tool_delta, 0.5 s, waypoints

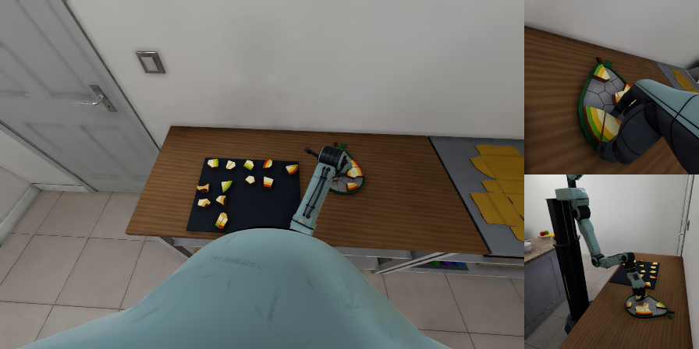R 296 752 489, -5 100 -4, 78 6 62, 34, tips 19 20 148, 20 93 150, 8 54 76, -13 52 67. Base. Camera 1632, 0 83 55, 100 0 0

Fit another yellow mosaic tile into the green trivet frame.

R501500499500500500504t500498500i500502500m500500501r500500500 B500500500
